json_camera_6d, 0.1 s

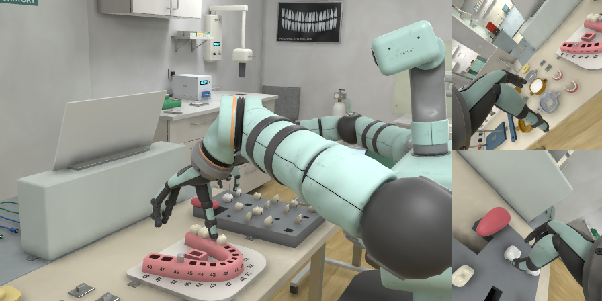R 7 119 1559, -3 97 23, -84 -15 53, 26, tips 12 12 104, 12 66 105, 6 37 62. L -62 119 752, -2 97 23, 86 14 -50, 81, tips 13 10 103, 18 -89 104, 3 -90 105. Base. Camera 556, 2 -97 -23
{"right": {"position": [0.007, 0.119, 1.559], "rotation": [-0.548, 0.175, -0.818, -0.836, -0.146, 0.529], "gripper": 0.026, "thumb": [0.012, 0.012, 0.104], "index": [0.012, 0.066, 0.105], "middle": [0.006, 0.037, 0.062]}, "left": {"position": [-0.062, 0.119, 0.752], "rotation": [0.516, -0.183, 0.837, 0.857, 0.138, -0.497], "gripper": 0.081, "thumb": [0.013, 0.010, 0.103], "index": [0.018, -0.089, 0.104], "middle": [0.003, -0.090, 0.105]}, "base": [0.000, 0.000, 0.000]}

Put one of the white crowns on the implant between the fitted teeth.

{"right": {"position": [0.008, 0.125, 1.560], "rotation": [-0.548, 0.174, -0.818, -0.836, -0.146, 0.529], "gripper": 0.026, "thumb": [0.012, 0.013, 0.104], "index": [0.012, 0.065, 0.105], "middle": [0.006, 0.037, 0.062]}, "left": {"position": [-0.062, 0.119, 0.752], "rotation": [0.516, -0.184, 0.837, 0.857, 0.138, -0.497], "gripper": 0.081, "thumb": [0.013, 0.010, 0.103], "index": [0.018, -0.089, 0.104], "middle": [0.003, -0.090, 0.105]}, "base": [0.000, 0.000, 0.000]}
